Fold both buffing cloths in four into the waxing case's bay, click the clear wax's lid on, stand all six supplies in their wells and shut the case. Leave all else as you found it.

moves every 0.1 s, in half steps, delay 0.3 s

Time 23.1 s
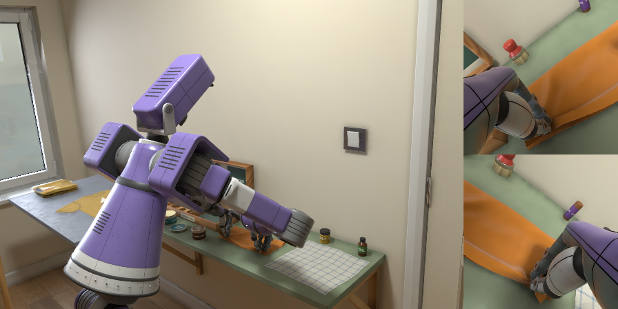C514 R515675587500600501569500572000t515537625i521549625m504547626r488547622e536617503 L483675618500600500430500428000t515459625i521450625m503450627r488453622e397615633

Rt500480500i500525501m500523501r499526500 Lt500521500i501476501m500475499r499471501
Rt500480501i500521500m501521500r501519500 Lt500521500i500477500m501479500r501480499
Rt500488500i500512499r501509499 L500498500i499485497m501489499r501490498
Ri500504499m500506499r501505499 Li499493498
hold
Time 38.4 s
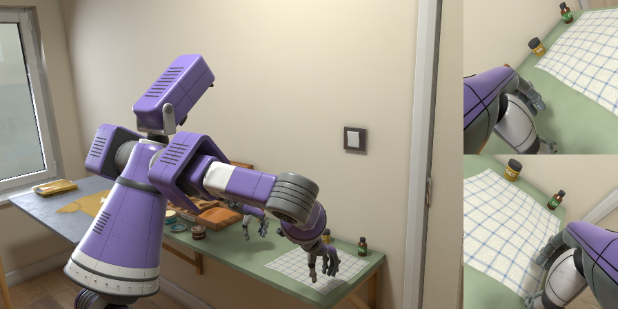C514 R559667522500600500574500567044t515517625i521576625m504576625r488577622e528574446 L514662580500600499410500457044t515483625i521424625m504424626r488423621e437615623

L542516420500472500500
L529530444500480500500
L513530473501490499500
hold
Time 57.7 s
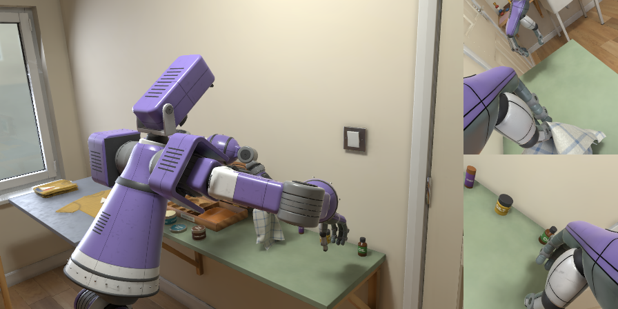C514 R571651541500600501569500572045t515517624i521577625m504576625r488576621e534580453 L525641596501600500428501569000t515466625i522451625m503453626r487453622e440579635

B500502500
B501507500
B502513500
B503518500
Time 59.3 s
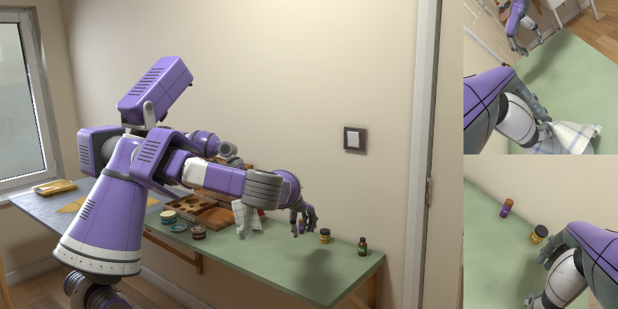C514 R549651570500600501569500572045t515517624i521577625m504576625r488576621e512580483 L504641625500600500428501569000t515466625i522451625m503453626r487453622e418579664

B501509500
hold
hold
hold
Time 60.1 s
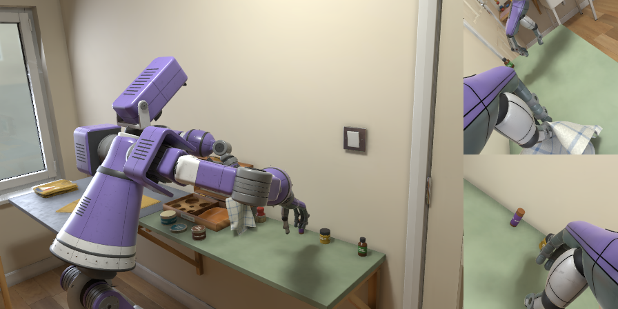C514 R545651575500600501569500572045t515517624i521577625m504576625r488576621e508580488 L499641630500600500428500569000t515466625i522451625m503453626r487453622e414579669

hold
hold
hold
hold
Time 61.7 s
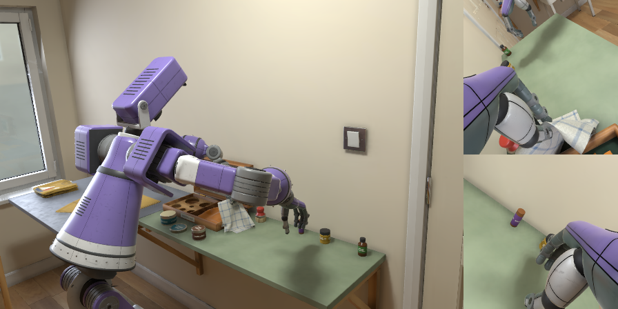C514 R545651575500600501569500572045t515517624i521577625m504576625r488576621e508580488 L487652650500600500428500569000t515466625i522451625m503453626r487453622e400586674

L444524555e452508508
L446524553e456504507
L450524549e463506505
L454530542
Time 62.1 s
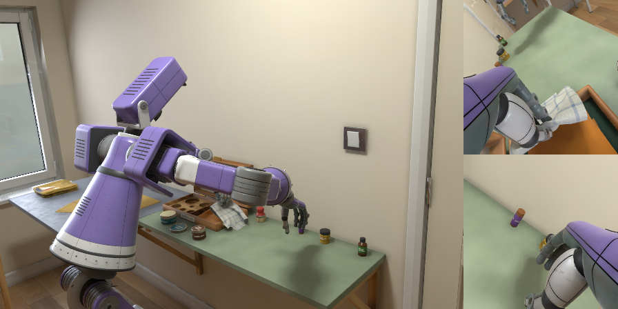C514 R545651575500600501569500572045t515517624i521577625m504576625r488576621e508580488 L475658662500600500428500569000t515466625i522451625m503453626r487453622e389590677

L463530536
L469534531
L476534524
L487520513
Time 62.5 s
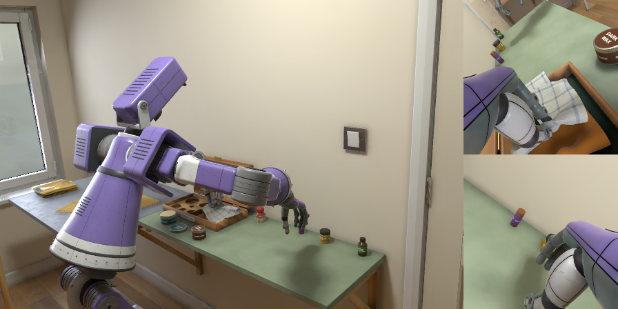C514 R545651575500600501569500572045t515517624i521577625m504576625r488576621e508580488 L465664671500600500428500569000t515466625i522451625m503453626r487453622e382592677

L494508506
hold
L500500500
hold
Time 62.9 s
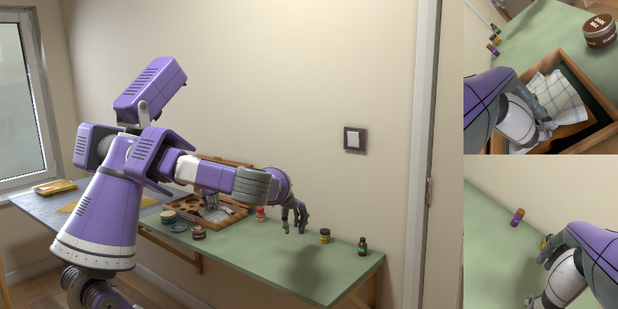C514 R545651575500600501569500572045t515517624i521577625m504576625r488576621e508580488 L462668675500600500428500569000t515466625i522451625m503453626r487453622e380595677

hold
L501500499
hold
L501500499
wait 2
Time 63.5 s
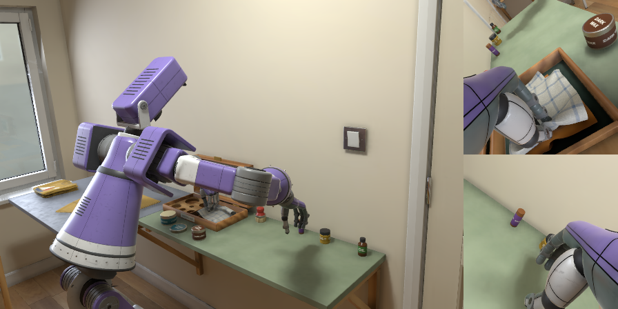C514 R545651575500600501569500572045t515517624i521577625m504576625r488576621e508580488 L462668675500600500428500569000t515466625i522451625m503453626r487453622e380595677

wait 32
Rt500496501i500506501m500503500r500498499
Rt500486502i501516502m501511502r500483492
Rt500477500i502521501m502521501r501468474
Rt500477498i502519499m502525500r502469456
Rt500485497i501513497m502518498r501483457
Rr501495476
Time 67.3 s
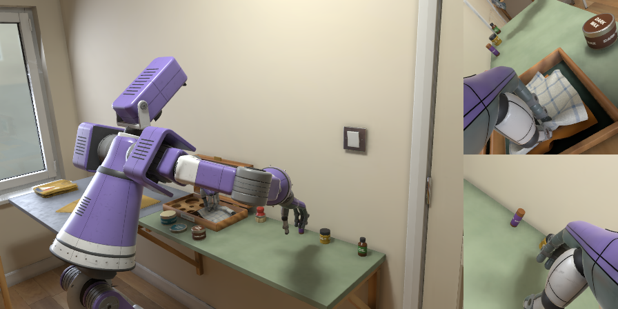C514 R545651575500600501569500572064t515507626i522589627m504584627r488565616e508580488 L462668675500600500428500569000t515466625i522451625m503453626r487453622e380595677

Rm500503499
Rr501500496
hold
hold
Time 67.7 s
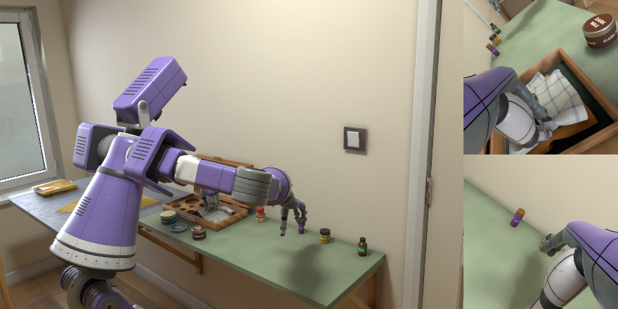C514 R545651575500600501569500572096t515488623i523605624m507606625r490540570e508580488 L462668675500600500428500569000t515466625i522451625m503453626r487453622e380595677

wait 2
Rt500507501i500497501m500497500 Lt501487496m501504498
Rt500513501i500492501m500491500 Lt501494498i499499500m501496500r499493501
Rt500515501i500489501m500487500 L500498500t500507500i500485502m500486500r499483501
Rt500513500i500488500m500488500 Lt500516500i500475500m500476501r499475500
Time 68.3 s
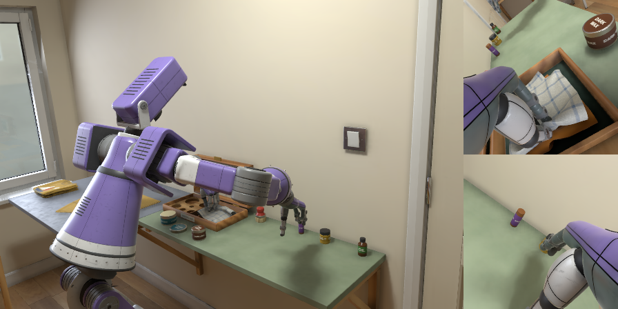C514 R545651575500600501569500572096t515490623i523605624m506605625r490540566e508580488 L462668675500600500428500569000t515466625i522451625m503453626r487453622e380595677

Rt500513500i500489500m500488500 Lt500518501i499478500m500476501r500482500
Rt500514500i500489500m500488500 Lt500511500i499486499m501485499r502491499
Rt500514500i500489500m500488500 Lr501493499
Rt500505500i500489500m500488500 Lm500498499
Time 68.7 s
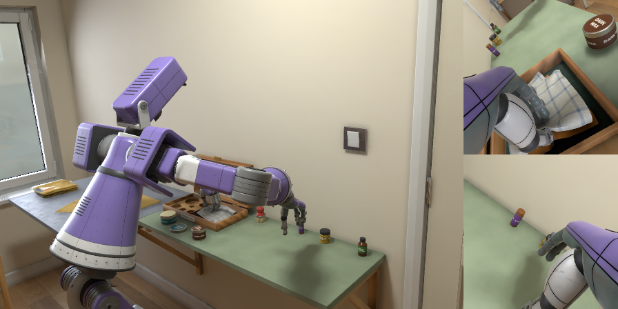C514 R545651575500600501569500572067t515508624i523590626m506590625r490540566e508580488 L462668675500600500428500569034t515478625i521429626m503430627r486430622e380595677

Rt500502500i500489500m500489500 Lr500496500
Rt500502500i500495500m500495500
Ri500496500m500497500
Rt500503500
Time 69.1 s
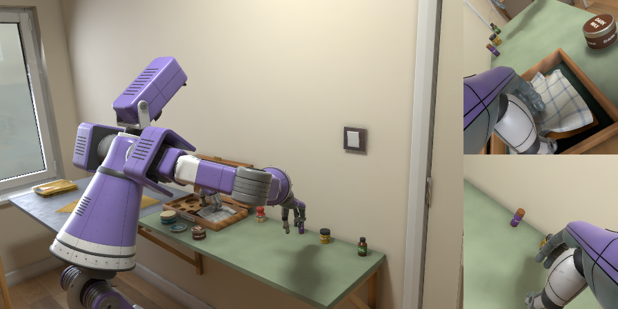C514 R545651575500600501569500572042t515519624i523576626m506574625r490540566e508580488 L462668675500600500428500569044t515482624i521424626m504424625r487423621e380595677

Rt501503500i500496500m500497500r500500499
Rt500501500i500499500m500499500
R500500503500498500500
R505500517500488497500m500501500
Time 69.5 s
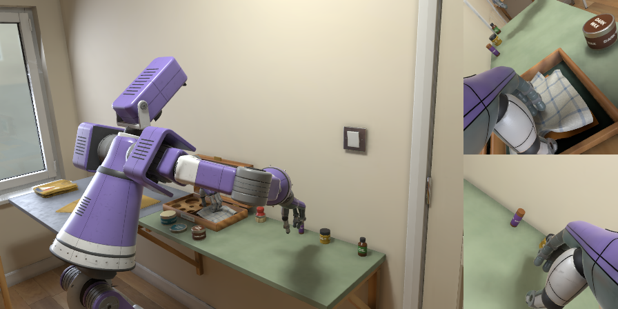C514 R545651575500600501569500572035t515522624i523571626m506571625r490540566e508580488 L462668675500600500428500569044t515483624i521424626m504424625r488423622e380595677

R511500534503478494500r500500501
R514500545501472493500
R516500551503468492500 L500494500
R518500553503466492500 L494470494500496500500
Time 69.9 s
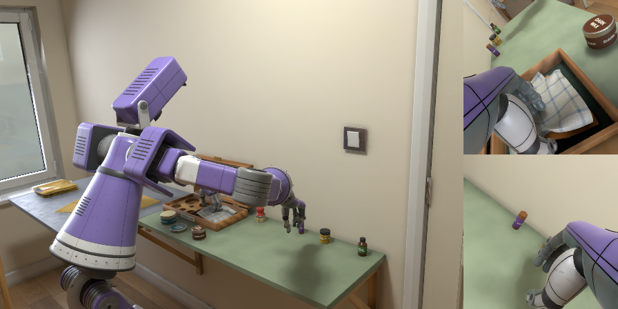C514 R546651579502600501563498578034t515522624i523571626m506571625r491540566e509582490 L462668675500600500428500569044t515483624i521424626m504424625r488423622e380595677

R516500551503466492500 L485448487500492500500
R515498552503466492500 L465454473500480500500e442458509
R515500553502466490500 L450474457500470500500e422464503
R516500551502466490500 L441486448500464500500e415472496
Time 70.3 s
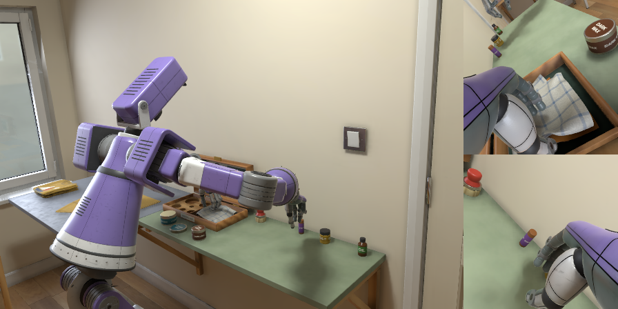C514 R550651590507600504542494591034t515522624i523571626m506571625r490540566e513587498 L461662673500600500426500567044t515483624i521424626m504424625r488423622e377591678

R516500551503466492500 L440494447497464500500e422476492
R518500553503464492500 L440498447497464500500e424480488
R518502553502464490500 L438502446497464500500
R518500553502466490500 L441502446500464500500
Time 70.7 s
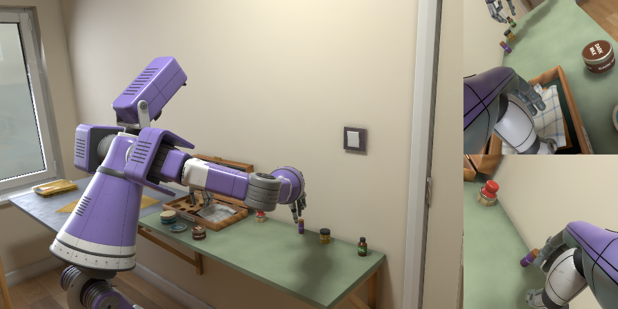C514 R553651601511599508517490598034t515522624i523571626m506571625r490540566e516591507 L449659663500600501412499547044t515483624i521424626m504424625r488423622e360584677

R516502551503466492500 L441508446500464500500
R518506550503466492500 L441520448500466500500
R516512548502468490500 L447534454497468500500
R511524537501476493500 L468546473499480499500
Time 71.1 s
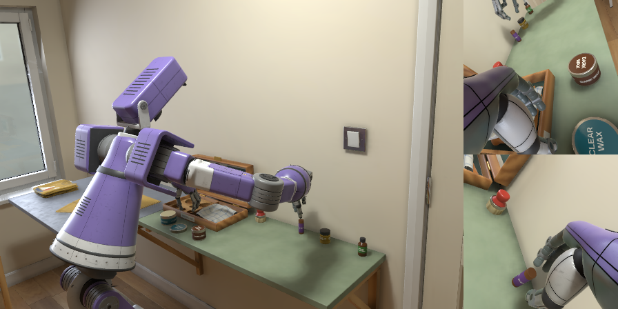C514 R557651613515598513491488599034t515522624i523571626m506571625r490540566e519596520 L436659652500600501403500522044t515483624i521424626m504424625r488423622e345584673

R507532524501484496500 L489554489500492500500
R504526510500492497500 L500538497
L500514500
R500500500 L499502501
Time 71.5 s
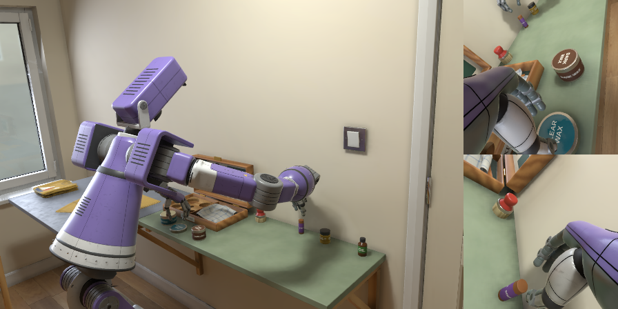C514 R559656621516597517472488595034t515522624i523571626m506571625r490540566e519601532 L429668645500600500400500507044t515483624i521424626m504424625r488423622e340589669

hold
hold
hold
Lt500501500i500498500
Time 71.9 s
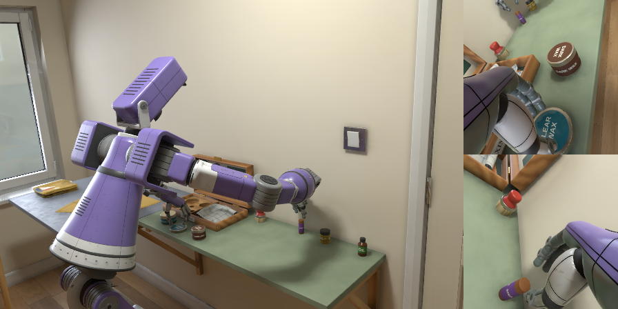C514 R559657622517597517471488595034t515522624i523571626m506571625r490540566e518601533 L429670645500600500400500507044t515483624i521424626m504424625r488423622e341590670

Lt500507501i501491501m500495501r500506498
Lt500517501i502484501m501485501r501522488
Lt500525499i502477499m502476500r502533468
Lt500522498i502480498m502476499r502528453
Lr502514463
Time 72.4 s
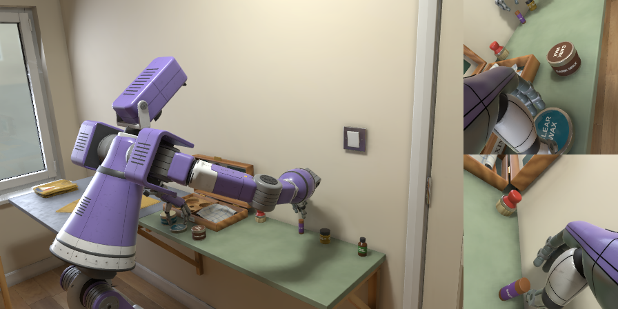C514 R559657622517597517471488595034t515522624i523571626m506571625r490540566e518601533 L429670645500600500400500507059t515490625i522414627m504418626r488432618e341590670

hold
Lr500501493
Li500498499r500499495
L500508503t500491501i500504500m500505500r500499497
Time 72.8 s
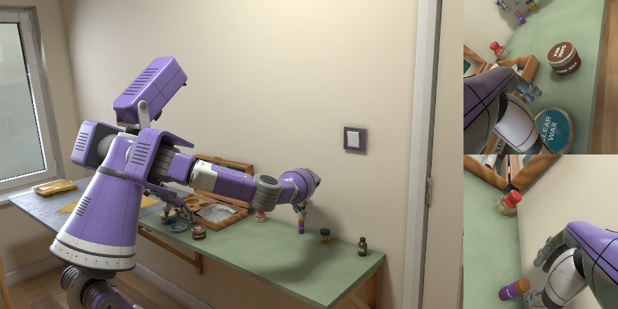C514 R559657622517597517471488595034t515522624i523571626m506571625r490540566e518601533 L429670645500600500400500507096t515512623i524396625m506394625r490461571e341590670

L501520507i500504500
L503530506t500492501m500505500
L503532503t500494500m500505500
L500524500t500494500i501496498m500505500
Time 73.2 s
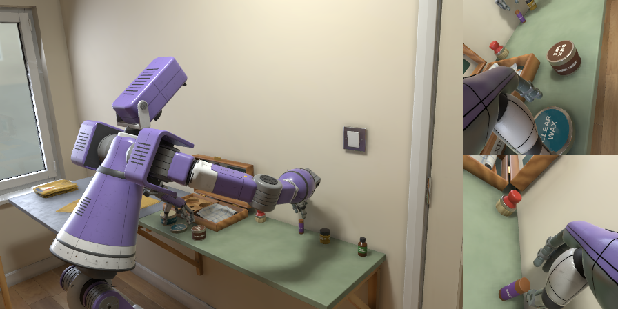C514 R559657621517597517471488595034t515522624i523571626m506571625r490540566e518601533 L429672646500600500400500507089t515505624i523403627m506398625r490460566e341590670

Lt500495500i501495498m500505500
L500502500t500494500i501491498m500505500
Lt500494500m500505500
Lt500495500i500493498m500505500
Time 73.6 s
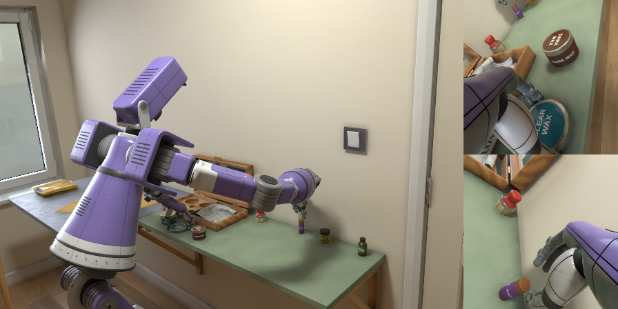C514 R559657622517597517471488595034t515522624i523571626m506571625r490540566e518601533 L429677646500600500400500507079t515498624i523405627m506403625r490460566e343593670

Lt499500500m500501500
Lt500491500i500502501m500505500r500500499
Lt501481499i500508502m500510500r500500497
Lt501474498i499512503m500514500
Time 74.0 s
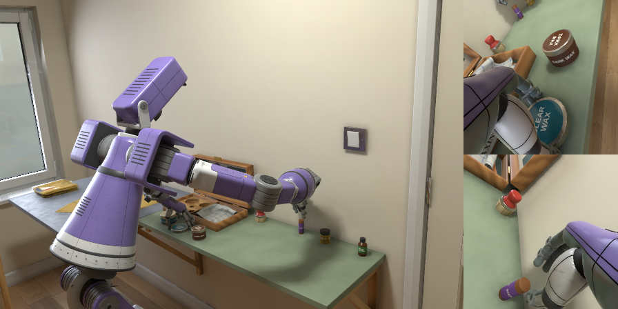C514 R559657621517597517471488595034t515522624i523571626m506571625r490540566e518601533 L429677646500600500400500507078t515494624i524397625m506405625r490460566e343593670

Lt501477498r500500497
Lt501477497i499509502m500518499r500500497
Lr500500497
Li500508501r500500497
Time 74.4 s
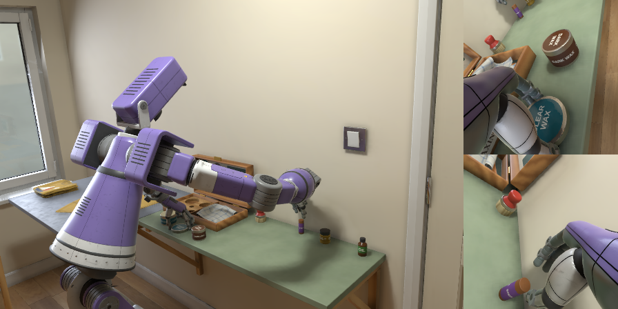C514 R559657621517597517471488595034t515522624i523571626m506571625r490540566e518601533 L429677646500600500400500507071t515490625i523403627m506405625r490460563e343593670

Lt501476496i500507501r500500497
hold
L500486500r500499498
L500460500
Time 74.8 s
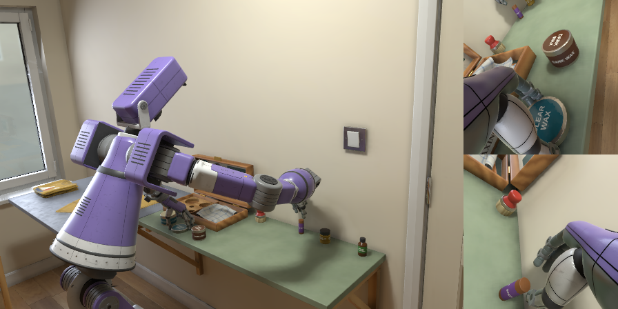C514 R559657621517597517471488595034t515522624i523571626m506571625r490540566e518601533 L429677646500600500400500507070t516490625i524404627m506405625r490460559e343593670

L499434504
L491426511t500477497r500499499
L477436528
L460454550
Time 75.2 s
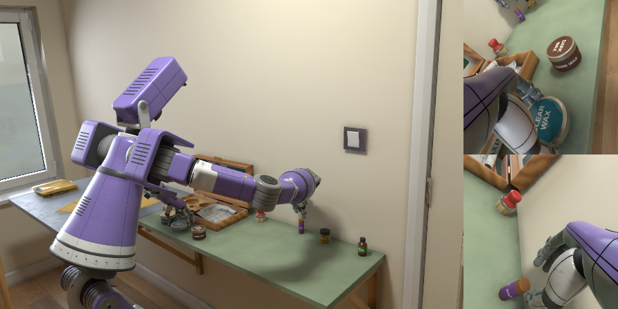C514 R559657622517597517471488595034t515522624i523571626m506571625r490540566e518601533 L429669647500600500400500507070t516490624i524404627m506405625r490459557e340589669

L450478566r500499499
L444496571500498500500
L453512560
L468528542
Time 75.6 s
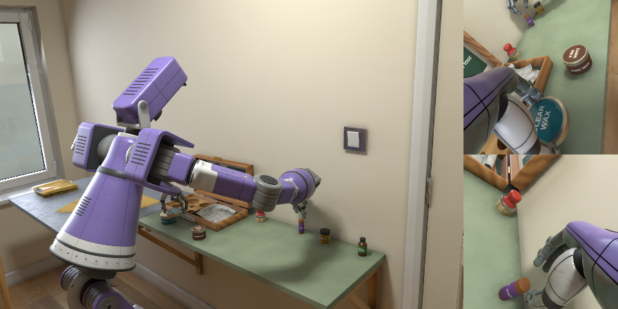C514 R559657622517597517471488595034t515522624i523571626m506571625r490540566e518601533 L421659656500600500400500507070t516490624i524404627m506405625r490458556e329581664

L483530522
hold
hold
L500500500
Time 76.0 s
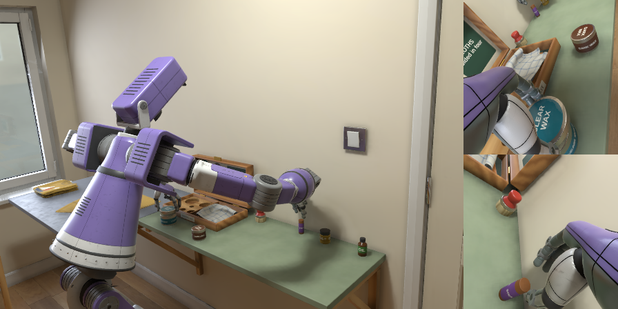C514 R559657622517597517471488595034t515522624i523571626m506571625r490540566e518601533 L414663666500600500400500506070t516490624i524404627m506405625r490457556e325579661

hold
L500500503
L499502507
L497504508
L499506504
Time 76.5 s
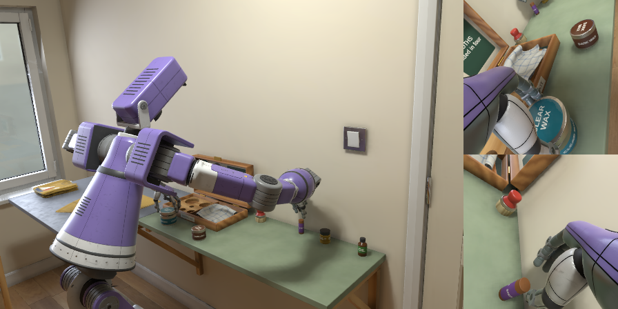C514 R559657622517597517471488595034t515522624i523571626m506571625r490540566e518601533 L414664666500600500400500506070t516490624i524404627m506405625r490457556e325579661

L500508503
L500510500
L500510500
L500508500
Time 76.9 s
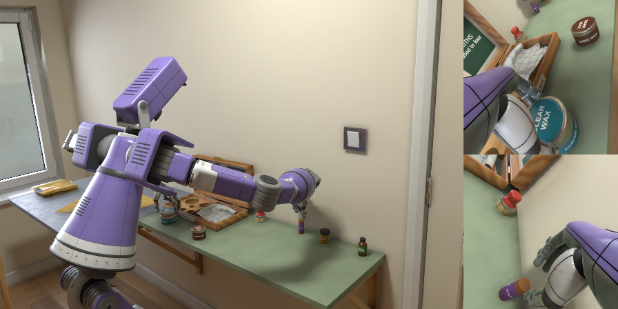C514 R559657622517597517471488595034t515522624i523571626m506571625r490540566e518601533 L413665667500600500400500506070t516490624i524404627m506405625r490457556e326580661

L500508500
L500506500
hold
hold
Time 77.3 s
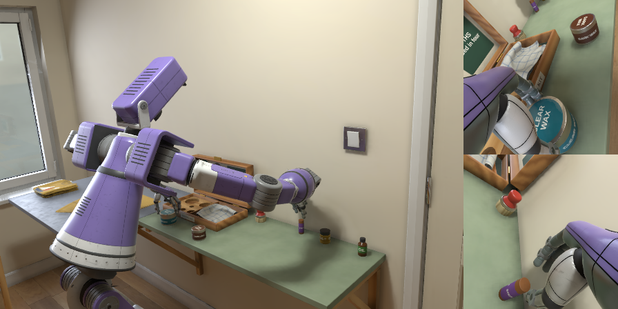C514 R559657622517597517471488595034t515522624i523571626m506571625r490540566e518601533 L413667667500600500400500506070t516490624i524404627m506405625r490457556e327580662

L500504500
L500510500
L500512500
L499514499
Lt499476497m501516499
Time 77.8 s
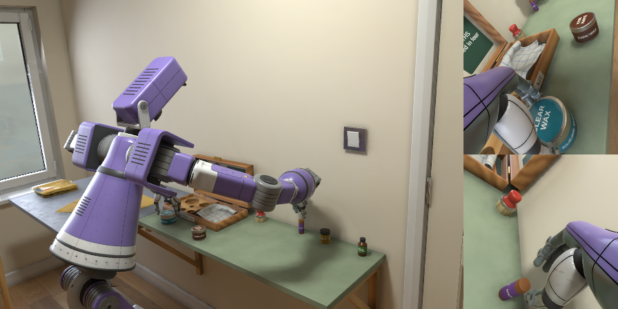C514 R559657621517597517471488595034t515522624i523571626m506571625r490540566e518601533 L413667667500600500400500506070t516490624i524404627m506406625r490457556e327580662

hold
L497504500
L497496500
hold
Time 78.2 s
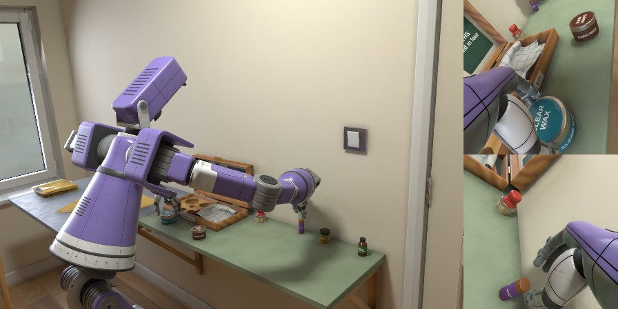C514 R559657621517597517471488595034t515522624i523571626m506571625r490540566e518601533 L414668667501600501400501506070t515490624i524404627m506406625r490457556e327581662

L500498500
hold
hold
L501470501t502476497i499506501
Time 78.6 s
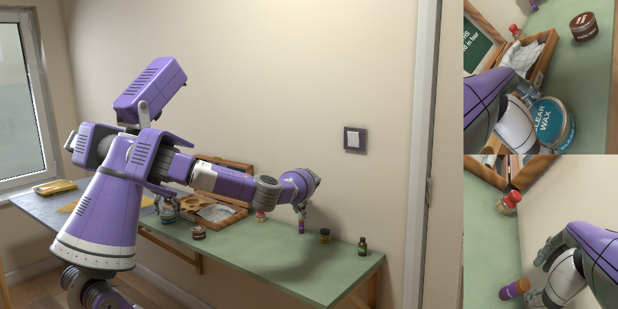C514 R559657622517597517471488595034t515522624i523571626m506571625r490540566e518601533 L413667667500600500400500506070t514490624i524404627m506405625r490457556e327580662

L503442506
L512436530
L525450554499500501500
L536468577
L540486587e545504534
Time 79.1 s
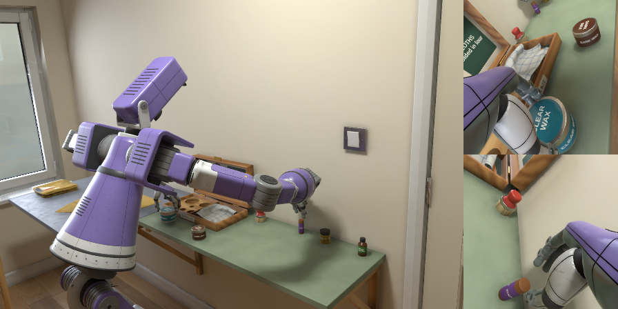C514 R559657622517597517471488595034t515522624i523571626m506571625r490540566e518601533 L414660668500600500400500506070t515490624i524404627m506405625r490457556e325578661

L541496594e556504537
L540498592e560504536
L540500592
L540498592
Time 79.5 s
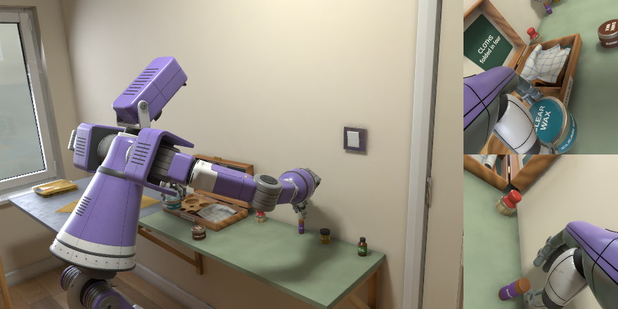C514 R559657622517597517471488595034t515522624i523571626m506571625r490540566e518601533 L421654685499600499400499506070t515490624i524404627m506405625r490457556e334579667

L540502590
L537506584
L528520563
L515530538
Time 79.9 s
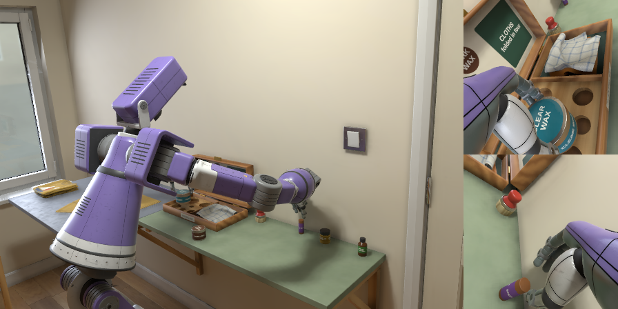C514 R559657622517597517471488595034t515522624i523571626m506571625r490540566e518601533 L430654704499600499400499507070t515490624i524404627m506405625r490457556e348582674

L505524517t503476497m500517498
hold
L500500500
hold
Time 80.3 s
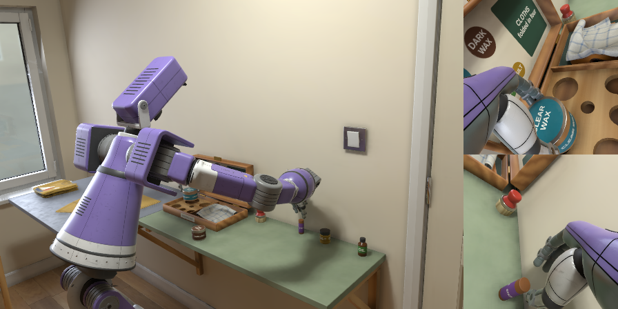C514 R560657622517597517471488595034t515522624i523571626m506571625r490540566e518601533 L435659716499600499400499506070t515490624i524404627m506405625r490457556e358587676

hold
L501500504
L504500507t500476497
L506504506
